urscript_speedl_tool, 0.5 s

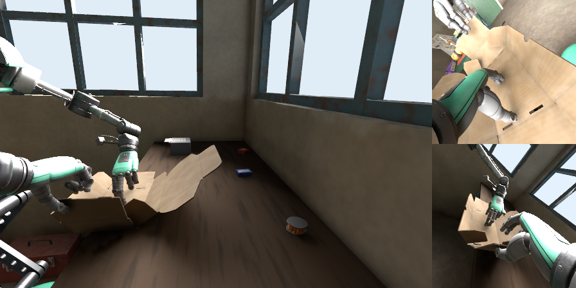R -305 233 416, 10 90 41, 20 -43 88, 41, tips 15 18 125, 23 74 125, 6 74 125, -10 40 66, -22 39 60. L -294 344 641, 12 99 1, -7 0 100, 85, tips 15 3 124, 21 -99 125, 6 -96 125, -10 -40 65, -21 -39 58. Base. Camera 360, 0 25 97, 100 -2 0

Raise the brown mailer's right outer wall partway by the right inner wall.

speedl(in_tool([0.035, 0.150, 0.046, 0.62, 0.14, -0.52]), a=5) # right
rq_move(154) # right
set_thumb([-0.002, 0.002, 0.000]) # right
set_index([0.000, 0.000, 0.000]) # right
set_middle([0.000, 0.000, 0.000]) # right
set_ring([0.000, 0.000, 0.000]) # right
set_little([0.000, 0.000, 0.000]) # right
speedl(in_tool([0.000, 0.000, 0.000, 0.00, 0.00, 0.00]), a=5) # left
rq_move(33) # left
set_thumb([0.000, 0.000, 0.000]) # left
set_index([0.000, 0.000, 0.000]) # left
set_middle([0.000, 0.000, 0.000]) # left
set_ring([0.000, 0.000, 0.000]) # left
set_little([0.000, 0.000, 0.000]) # left
set_base([0.000, 0.000, 0.000])
